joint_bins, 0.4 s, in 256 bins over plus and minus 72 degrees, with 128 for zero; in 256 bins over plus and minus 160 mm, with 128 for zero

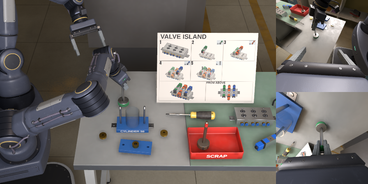R joints 8 55 57 99 -81 61 52, 511 26 899, 37 18 -91, -45 89 0, 11. L joints 22 11 1 109 33 65 59, 410 211 978, 16 -74 -65, -98 -16 -6, 110. Torso joints 452. Base. Camera 245 -1216 2037, 19 71 -68, 97 -26 0

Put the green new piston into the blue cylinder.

128 119 133 125 138 134 124 0 128 128 128 128 128 128 128 255 128 128 128 128
